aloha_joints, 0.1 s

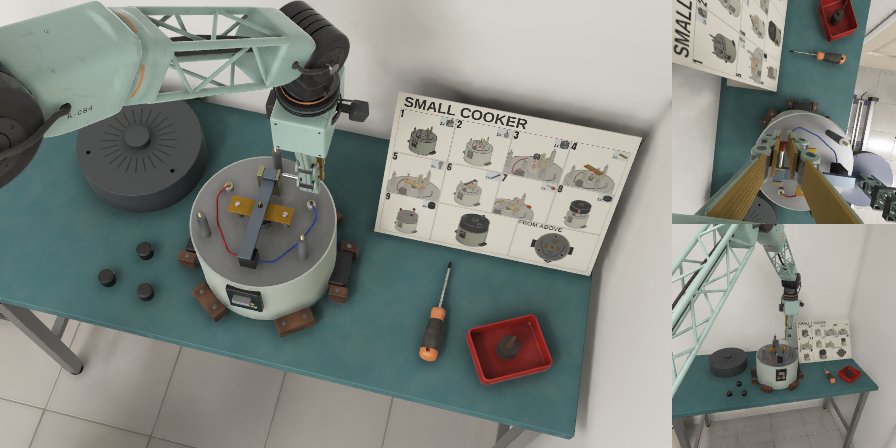R joints 33 47 81 0 52 57, 787 -489 993, -1 0 -100, -100 0 1, 14. Torso joints 146. Base. Camera 168 -679 2141, 43 10 -90, 24 -97 0
[0.572, 0.819, 1.416, -0.006, 0.913, 1.001, 0.08, 0.146, 0.000, 0.000, 0.000]

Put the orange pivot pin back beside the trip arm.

[0.569, 0.826, 1.433, -0.009, 0.881, 1.005, 0.00, 0.146, 0.000, 0.000, 0.000]
